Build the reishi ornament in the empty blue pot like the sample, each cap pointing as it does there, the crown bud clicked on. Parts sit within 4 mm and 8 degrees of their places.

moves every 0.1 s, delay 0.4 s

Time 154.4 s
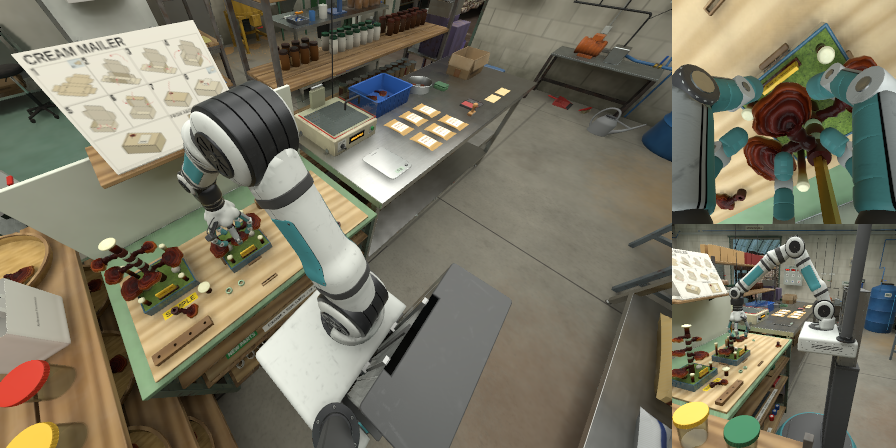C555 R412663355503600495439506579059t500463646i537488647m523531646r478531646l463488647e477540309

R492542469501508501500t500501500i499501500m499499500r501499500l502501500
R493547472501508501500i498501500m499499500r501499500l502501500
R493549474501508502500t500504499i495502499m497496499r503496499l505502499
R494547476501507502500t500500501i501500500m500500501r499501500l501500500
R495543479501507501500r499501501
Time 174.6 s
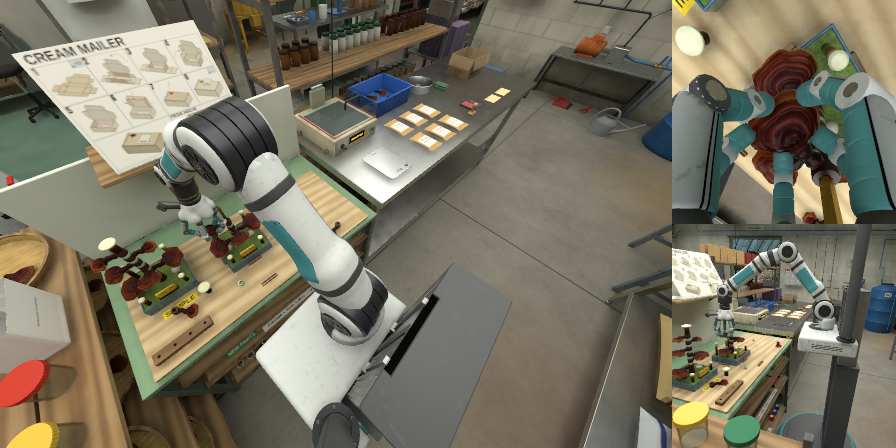C555 R390665360493600493576510564044t500472644i530488646m519525645r482524645l469488646e466548316

Ri501500500m501501500r499501500
hold
hold
R502492500
R502483500t500502500i498501500m498498499r501499500l501500500
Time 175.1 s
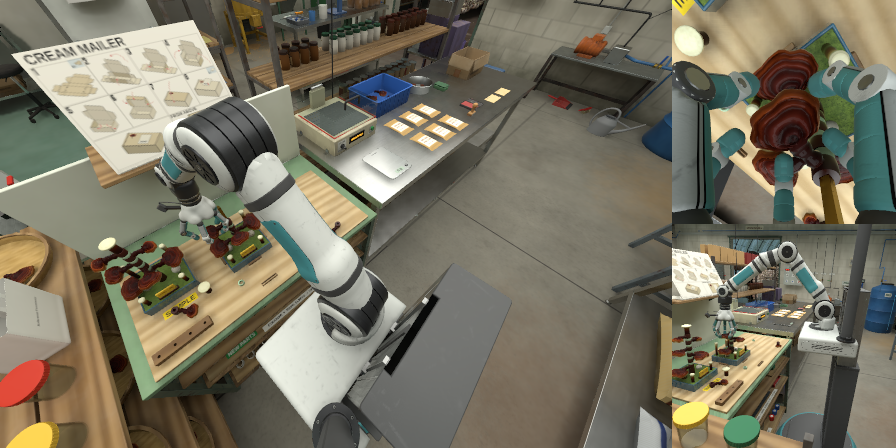C555 R390665360493600493576510564072t500456647i542486647m526536647r474536646l458487646e466548316

R502469501t500505500i495502500m496495499r503496500l505501500
R503457502t500508500i492503500m495492500r505493500l508502500
R507450506501500499500t500510500i490503500m494492500r506492500l510503500
R513450512t500505500i495501500m498496500r503496500l504502500
R521461523t500504500i496501500m498497500r503496500l504502500
R529476533500500499500t500502499i496501499m497497499r502497499l503501499
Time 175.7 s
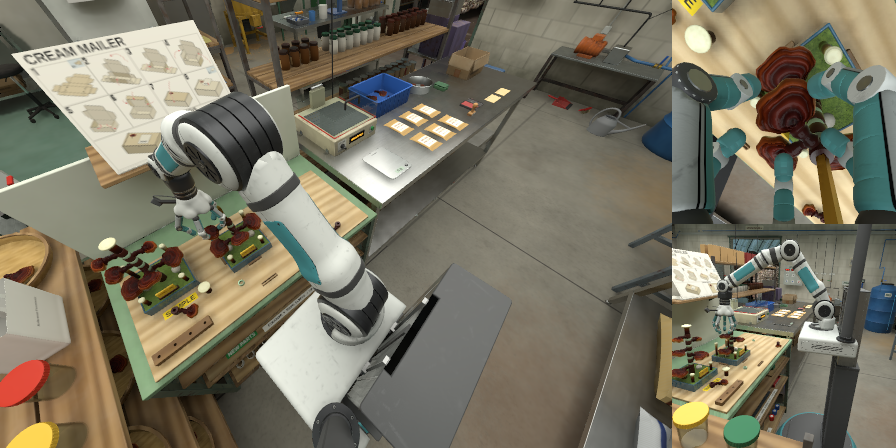C555 R391653361493600493576510564063t500461647i538488647m523532646r476532646l462487646e470545313

R534492540501500499500t500506498i492503497m494493497r505493497l508503497
R537504542501500499500t500501500i499501500m499500500r501499500l502500500
R538514541501500499500t500501500i498501500m499499500r501499500l502500500
R538521538501500499500t500498502i503499502m503503502r499502502l498499502
R537526535501500499500t500499501i502499501m502502501
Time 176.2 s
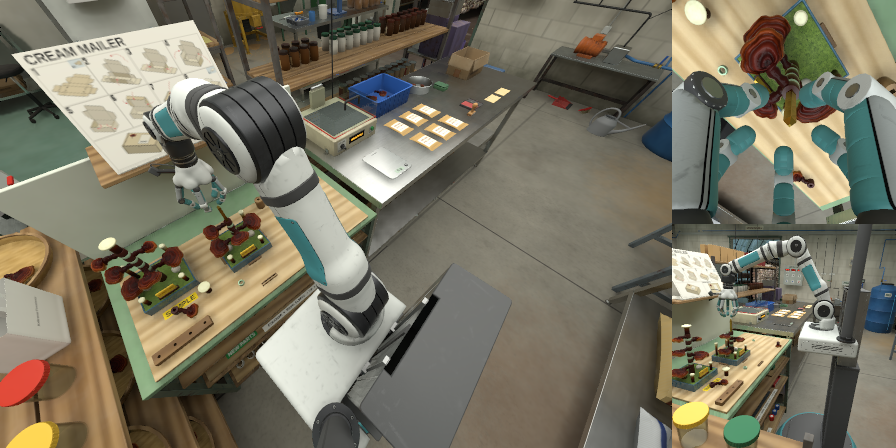C555 R402637374494600495576508564046t500469646i529490646m518525646r481525646l470490645e478541313

R536529533501500499500
R536532531501500499500
R535534530502500499500
R534535529502500499500
R534535529
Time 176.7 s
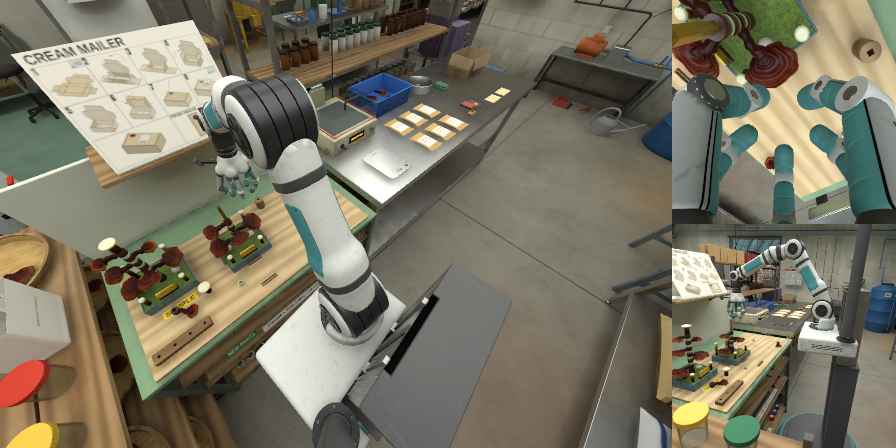C555 R422648394496600496576506564047t500468647i530490647m519526647r481526647l470490647e481544323

R534536529501501499500
R533537528
R532537527502500499500
R531538527
R531538527502500499500
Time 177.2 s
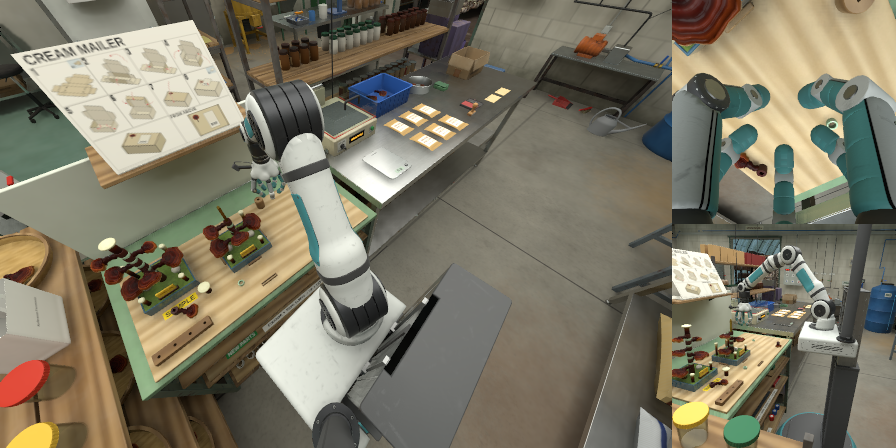C555 R440668410497600497577504564047t500468647i530490647m519526647r481526647l470490647e483551336

R530538527
R528536525501500499500
R525533522501500499500
R518524516
R511514509
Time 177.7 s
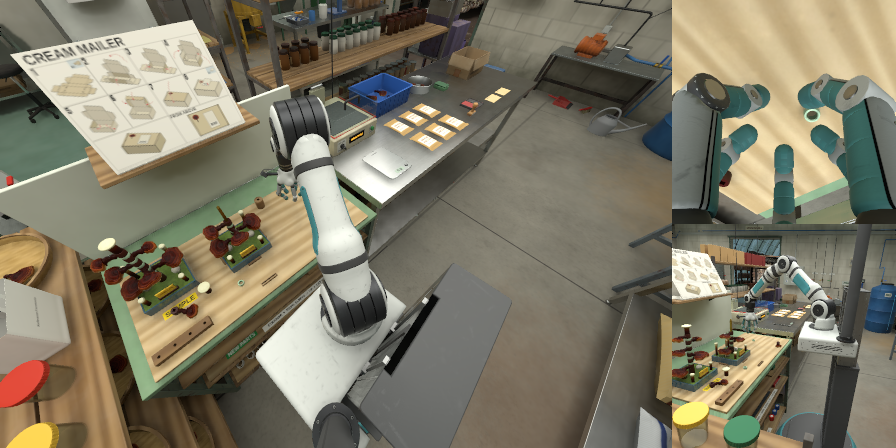C555 R457689425499600499577502564047t500468647i530490647m519526647r481526647l470490647e486564350

R505505503
R502500500
hold
R500499499
hold
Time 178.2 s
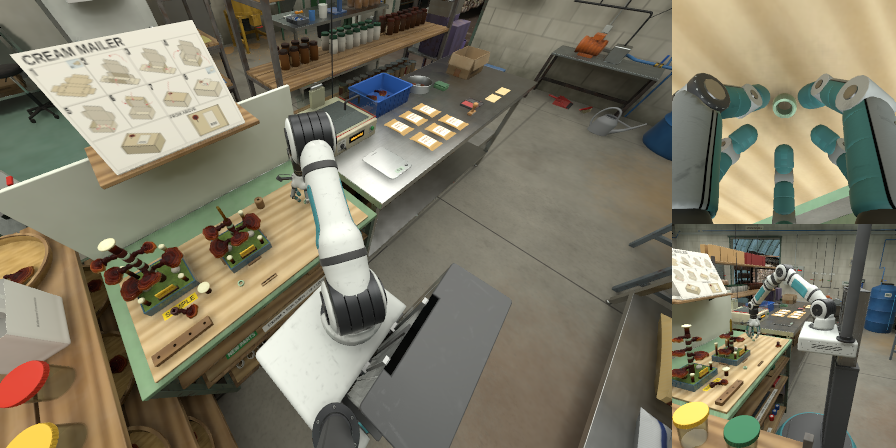C555 R465701433500600499577501564047t500468647i530490647m519526647r481526647l470490647e488573357

hold
R499499498
hold
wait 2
R500502499t500504500i497501500m498497500r502497500l504501500
R500506499t500506500i495502500m497496500r503496500l505502500
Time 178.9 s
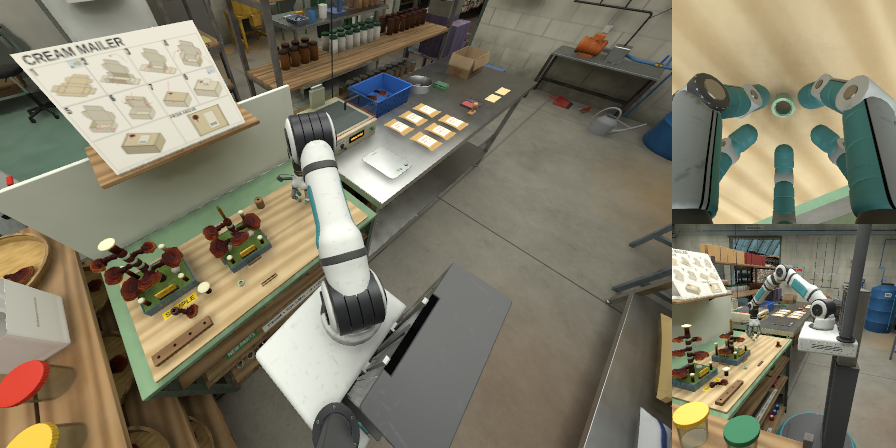C555 R465701433500600499577501564047t500468647i530490647m519526647r481526647l470490647e488573357

R500511499t500505500m497496500r503496500l505502500
R501514499501500500500t500502499i497501499m498498499r502497499l503501499
R501512498t500505498i493502497m496494497r505493497l508503497
R501508498t500503500i497501500m499498500r502497500l503501500
R500504499t500506501i495502501m497496501r503496501l505502501
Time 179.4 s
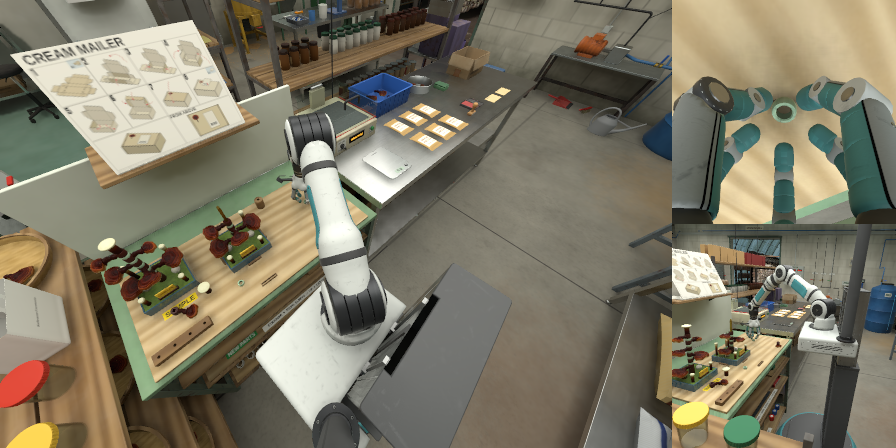C555 R465704433500600499577501564039t500473647i526491647m517523647r484523647l474491647e488575358

Rt500503501i494502501m496495501l502501501
Rt500505500i496501500m498497500r503496500l504501500
Rt500504500i495501500m497496500r503496500l505501500
Rt500502499i498501499m499498499r502497498l503501499
Rt500504498i493502497m496494497r504494496l506502497
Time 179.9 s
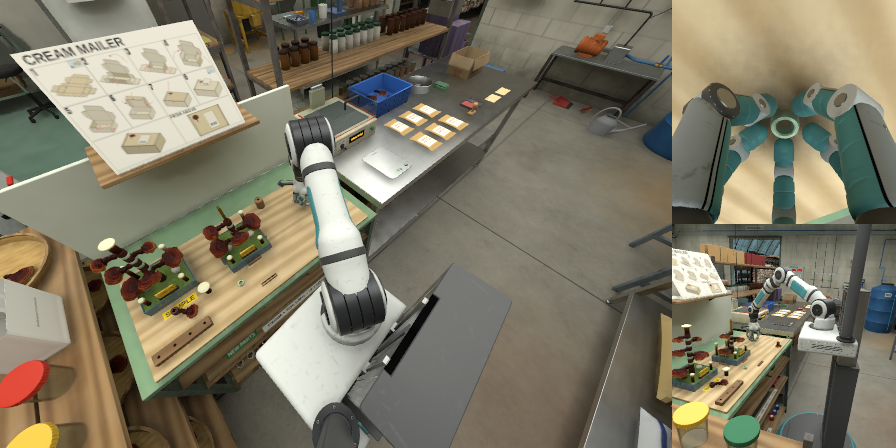C555 R465708432500600500577500564027t500479647i521493647m513518647r487518647l479493647e487577359

Rt500506497i491503495m495493496r505492495l508503495
Rt500505497r505493496
hold
hold
R500492498l506502497
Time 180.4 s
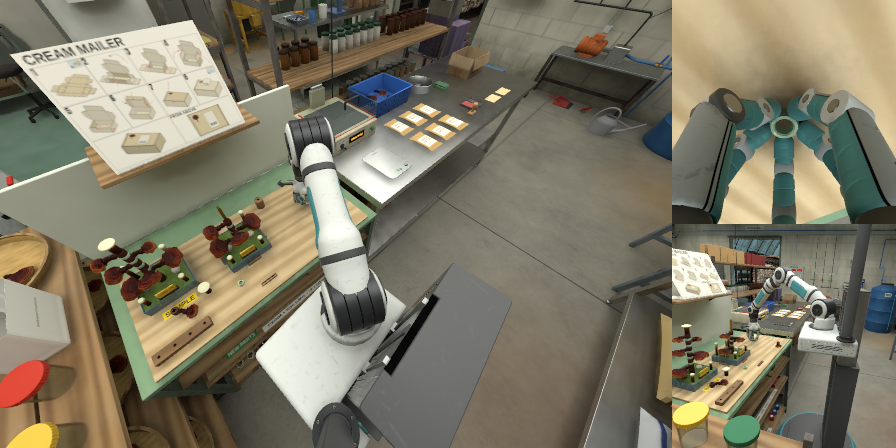C555 R465708432500600500577500564020t500482646i517494646m511515646r489515646l483494646e487577359

R499485495
R494474487500497500500
R490467477500494499500
R485463469500493500500
R483463463500492500500
